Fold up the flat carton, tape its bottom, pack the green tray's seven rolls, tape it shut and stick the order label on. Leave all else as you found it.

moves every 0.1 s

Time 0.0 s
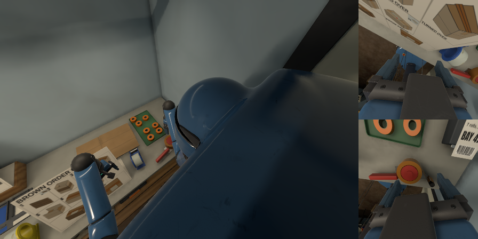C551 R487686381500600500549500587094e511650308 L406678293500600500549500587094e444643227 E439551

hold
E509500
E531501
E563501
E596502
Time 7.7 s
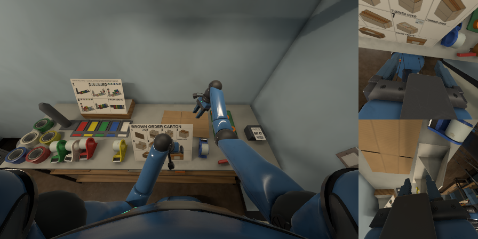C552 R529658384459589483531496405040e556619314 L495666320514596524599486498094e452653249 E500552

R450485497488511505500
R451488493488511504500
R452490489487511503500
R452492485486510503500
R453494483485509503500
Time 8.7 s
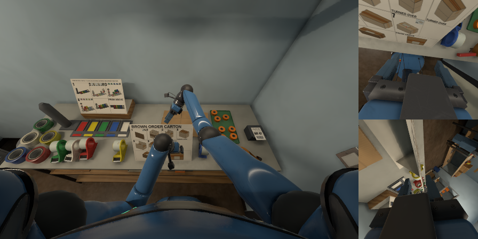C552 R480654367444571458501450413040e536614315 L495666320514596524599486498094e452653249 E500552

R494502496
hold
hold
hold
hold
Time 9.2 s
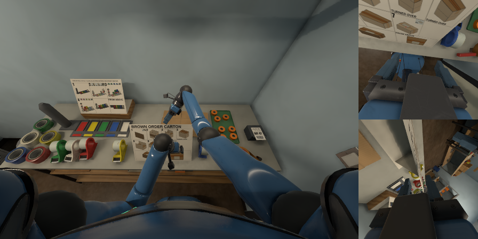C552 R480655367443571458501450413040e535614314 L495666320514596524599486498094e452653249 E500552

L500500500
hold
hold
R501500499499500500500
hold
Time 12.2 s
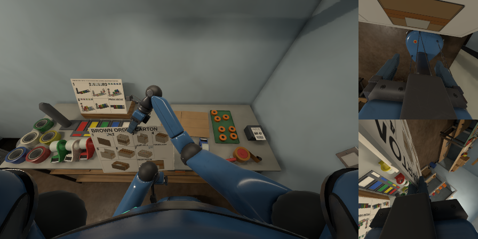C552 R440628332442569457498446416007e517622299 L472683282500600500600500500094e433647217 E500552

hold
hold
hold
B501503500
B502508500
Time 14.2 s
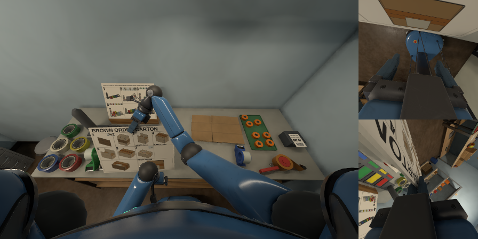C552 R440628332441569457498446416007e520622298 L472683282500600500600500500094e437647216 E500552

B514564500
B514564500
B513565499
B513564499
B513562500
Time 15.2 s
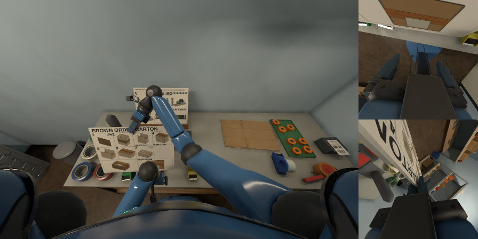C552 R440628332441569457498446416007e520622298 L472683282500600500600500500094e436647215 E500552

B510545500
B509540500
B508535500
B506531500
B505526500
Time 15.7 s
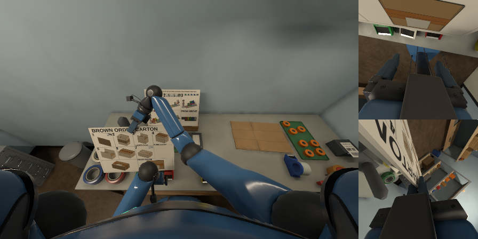C552 R440628332442569457498446416007e519622298 L473683282500600500600500500094e435647216 E500552

B505521500
B504515500
B502510500
B501505500
hold
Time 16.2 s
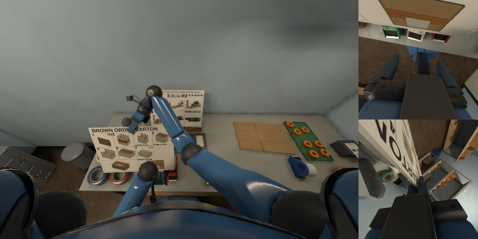C552 R440628332442569457498446416007e518622298 L473683282500600500600500500094e434647216 E500552

hold
hold
hold
hold
R513486506496501507500
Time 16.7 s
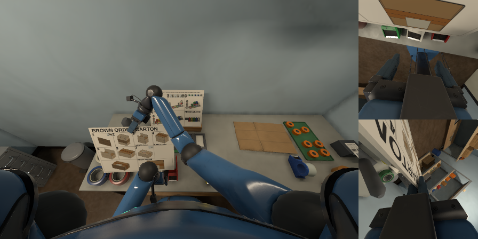C552 R441628332441568457499445416007e517622298 L472683282500600500600500500094e433647216 E500552

R528472511492502514500
R539467515491503516500
R542469516491502516500
R543471518492502515500
R543474519493503514500
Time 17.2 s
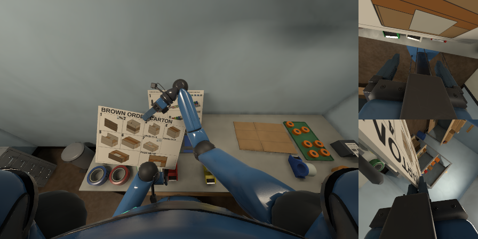C552 R462611341422541453512435425007e531626303 L472683282500600500600500500094e432647216 E500552

R542479521495503514500
R542482524496503513500
R543487528496504511500
R543493531496505509500
R541500534497507507500
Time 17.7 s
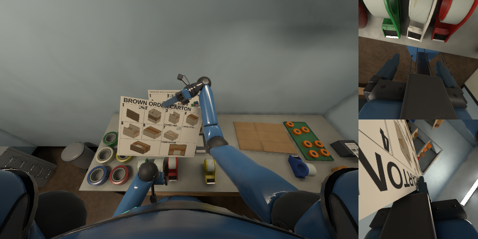C552 R486605356412521457519434428007e546625308 L472683282500600500600500500094e433647216 E500552

R537507536499508505500
R532517536500507501500
R526526534500506497500
R517535529501504492500
R508542522503502488500
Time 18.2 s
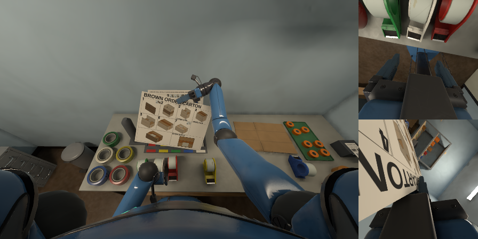C552 R500618374409526467509435425007e555618315 L472683282500600500600500500094e433647216 E500552

R499545512504499485500
R492546504504496484500
R488543498504494484500
R488541494504493484500
R488539492504492485500
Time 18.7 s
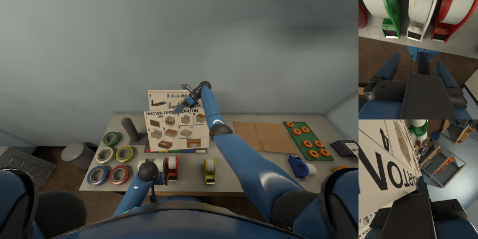C552 R496643375426555461498440420007e549613318 L472683282500600500600500500094e433647216 E500552

R489537491504492486500
R492533491503493488500
R495528493502494491500
R496523495502495494500
R497518497502498496533
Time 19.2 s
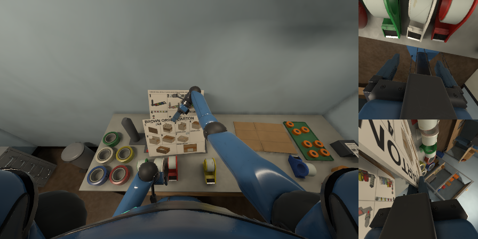C552 R492659372440568457498445416007e542610319 L472683282500600500600500500094e433647217 E500552

R499510498
hold
hold
R500502501500500499500
hold
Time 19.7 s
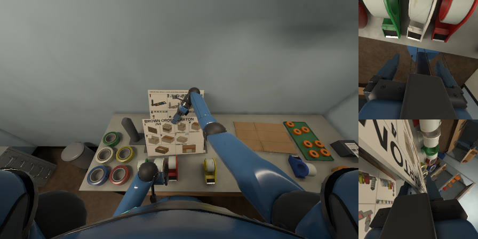C552 R492661371442569457498445416040e542611318 L472683282500600500600500500094e433647216 E500552

R502497501
R509489505
R516480511
R520477515
R519478514
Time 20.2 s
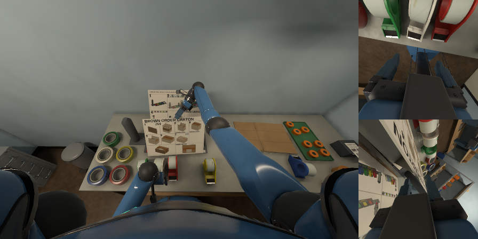C552 R499653377442569457497446416040e544606322 L472683282500600500600500500094e433647217 E500552

R512486509
hold
hold
hold
hold
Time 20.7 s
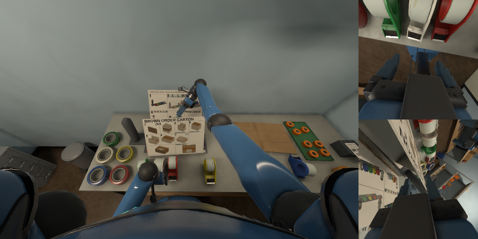C552 R501650378442569457497446416040e546602324 L472683282500600500600500500094e433647217 E500552

R520497510505502500515
R541495521509504501500
R550495523511504501500
R551496520512504500500
R551498516512504499500
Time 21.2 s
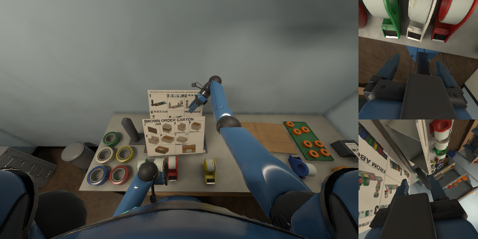C552 R523648388439575474492462408055e556606323 L472683282500600500600500500094e433647216 E500552

R551501512512503499500
R551504508512501498500
R552507504512501497500
R552510499512500496500
R551514494512499496500
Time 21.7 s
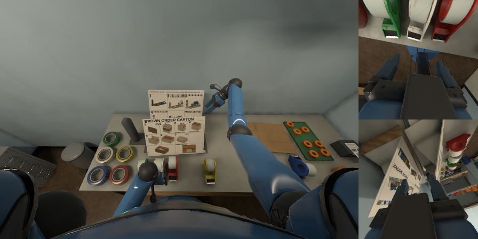C552 R549651390442581492489482402055e570614317 L472683282500600500600500500094e433647216 E500552

R548517489512498495500
R546520483511497494500
R542523478510496494500
R539525474510496493500
R535526470509495492500
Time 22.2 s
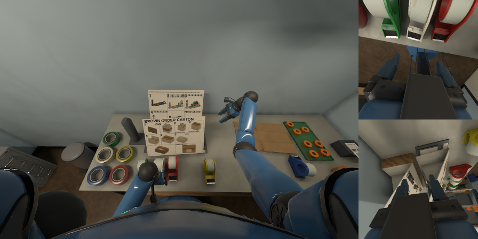C552 R576664379452587508495506400055e577628303 L472683282500600500600500500094e433647216 E500552

R533526467507494492500
R530525464506494493500
R528525462505494493500
R527524460504494492500
R526522459503495492500
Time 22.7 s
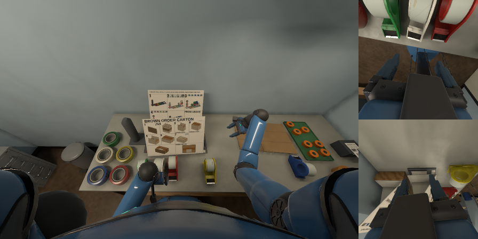C552 R592678358464592513508517402055e577641284 L472683282500600500600500500094e433647216 E500552

R525520457503495492500
R524519456502495492500
R524517455501495492500
R525515454500496492500
R525513454499497492500
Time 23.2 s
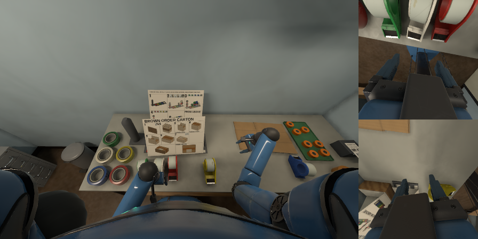C552 R606687334477596514518518403055e573649265 L472683282500600500600500500094e433647217 E500552

R524511454498498492500
R524509453498498493500
R525507452497499493500
R525506451496500493500
R524504451496500493500
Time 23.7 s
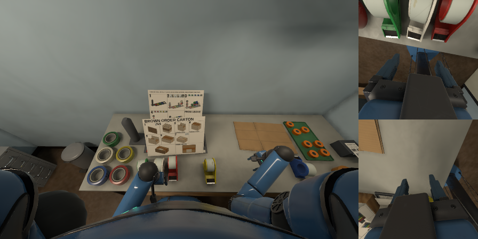C552 R619692307490599509523511403055e567652252 L472683282500600500600500500094e433647217 E500552

R523502451496501494500
R522501450495502494500
R522500450494503494500
R520499453494504495500
R512499471
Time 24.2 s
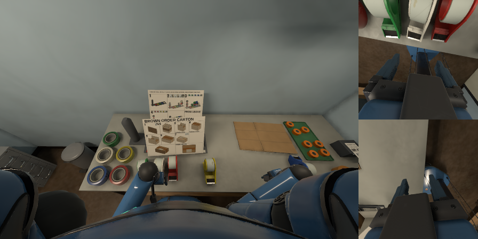C552 R630692281499600501519501402055e562653246 L472683282500600500600500500094e433647217 E500552

R504500490
hold
hold
hold
hold
B500499500
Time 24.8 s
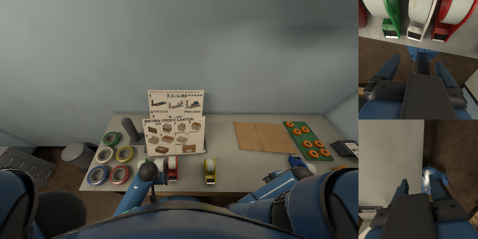C552 R631692280500600500519500402055e562653246 L472683282500600500600500500094e433647216 E500552

B500495500
B500490500
B500485500
B500481500
B500476500
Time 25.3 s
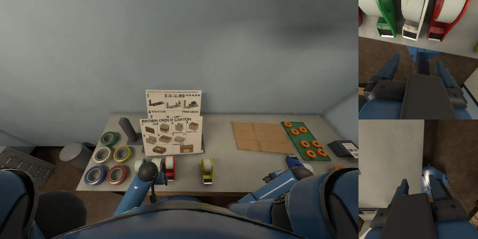C552 R631692280500600500519500402055e562653246 L473683282500600500600500500094e434647216 E500552

B500471500
B500467500
B500463500
B499459500
B499456500
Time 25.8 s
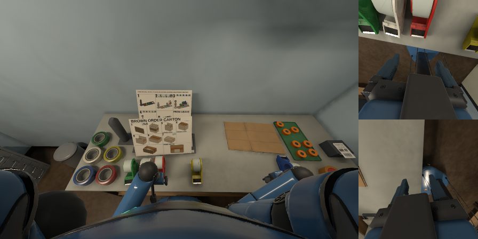C552 R631692280500600500519500402055e562653246 L473683282500600500600500500094e434647216 E500552

B500453500
R501500500 B500450500
B500448500
B500447500
B500446500
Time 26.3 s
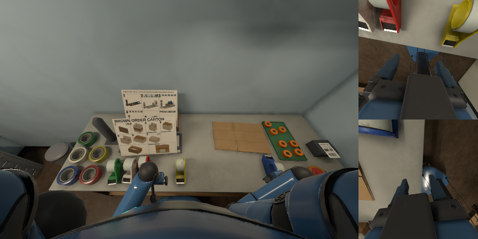C552 R631692280500600500519501402055e562653246 L472683282500600500600500500094e433647217 E500552

B499444500
B499444500
B500444499
B500445499
B500446500
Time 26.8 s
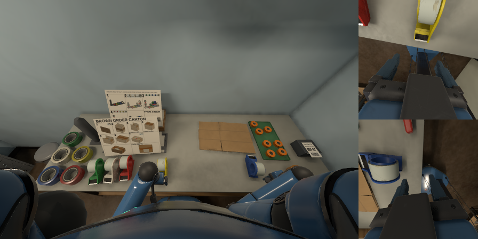C552 R631692280500600501519501402055e565653246 L472683282500600500600500500094e436647217 E500552

B500447500
B500449500
B500451500
B500454500
B500457500
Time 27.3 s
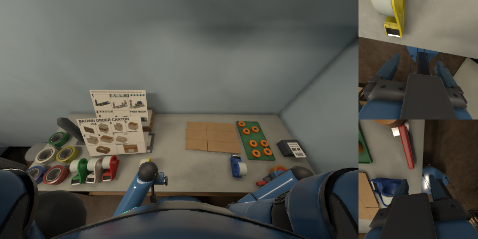C552 R631692280500600500519501402055e561653246 L472683282500600500600500500094e433647217 E500552

B499461500
B499464500
B500468500
B500473500
B500477500
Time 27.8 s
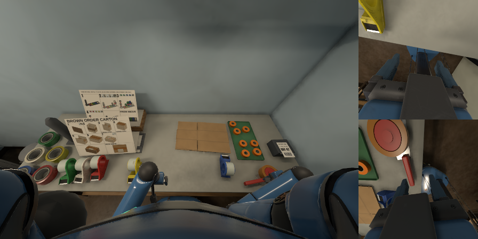C552 R631692280500600501519501402055e561653246 L472683282500600500600500500094e432647217 E500552

B500482500
B500487500
B500492500
hold
hold
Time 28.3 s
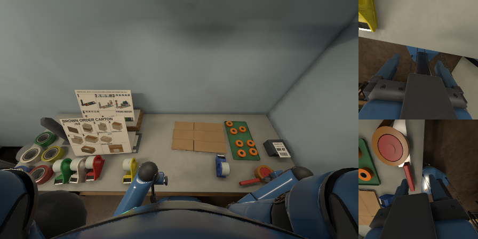C552 R631692280500600500519501402055e561653246 L472683282500600500600500500094e432647217 E500552

hold
R492511514
R486525527499500499500
R487534526
R490534518
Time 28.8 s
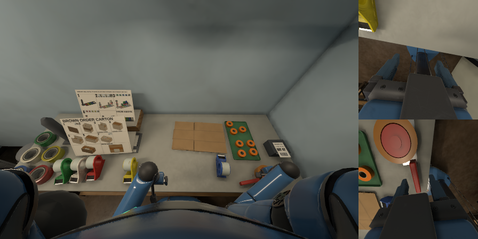C552 R627701289501600499519499402055e560653246 L472683282500600500600500500094e433647217 E500552

R494522509
hold
R500500500501500500500
hold
R500502500 L500500504500500500460
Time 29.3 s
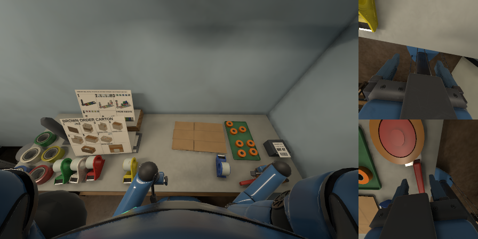C552 R625706291501600500519500402055e560653245 L472683282500600500600500500094e433647217 E500552

R502513500 L501502523502500500460
R503524499501501501500 L502504542505499500460
R503525500 L502504552506499500500
R502522501500501500500 L502503553505499500460
R501519500 L501502553505499500460
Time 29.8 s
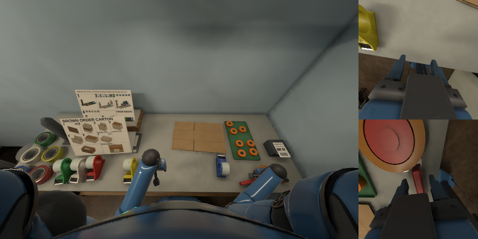C552 R626717291500600501517501402055e560653246 L473685303500600507600499501057e443652229 E500552

R500517500500500500460 L501502552505500500460
R500510500500500500460 L501502551505501500460
R500499501500500500460 L501502551505501501471
R500481508501501499500 L502503551504501501500
R500466517502502498460 L502505552504501500500
